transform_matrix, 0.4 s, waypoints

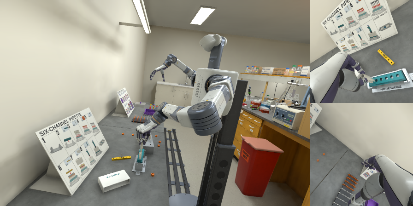R 376 -409 462, 0 0 -100, 100 0 0, 96, tips 15 -12 123, 21 106 124, 4 106 125, -13 107 122, -28 104 102. L 445 220 156, 0 0 -100, -98 -22 0, 2, tips 14 -34 124, 16 -57 126, 7 -45 64, -10 -42 58, -22 -41 52. Base. Camera 435 1026 565, -4 -98 -22, -99 2 12
right matrix: 0.000 1.000 0.001 0.376 1.000 0.000 0.000 -0.409 0.000 0.001 -1.000 0.462; gripper: 0.096; thumb: 0.015 -0.012 0.123; index: 0.021 0.106 0.124; middle: 0.004 0.106 0.125; ring: -0.013 0.107 0.122; little: -0.028 0.104 0.102
left matrix: 0.220 -0.976 0.003 0.445 -0.976 -0.220 0.002 0.220 -0.002 -0.003 -1.000 0.156; gripper: 0.002; thumb: 0.014 -0.034 0.124; index: 0.016 -0.057 0.126; middle: 0.007 -0.045 0.064; ring: -0.010 -0.042 0.058; little: -0.022 -0.041 0.052
base: 0.000 0.000 0.000

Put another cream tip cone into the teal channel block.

left matrix: 0.219 -0.976 0.008 0.446 -0.975 -0.220 -0.015 0.216 0.016 -0.005 -1.000 0.117; gripper: 0.000; thumb: 0.016 -0.042 0.122; index: 0.017 -0.049 0.124; ring: -0.011 -0.042 0.058; little: -0.021 -0.041 0.052
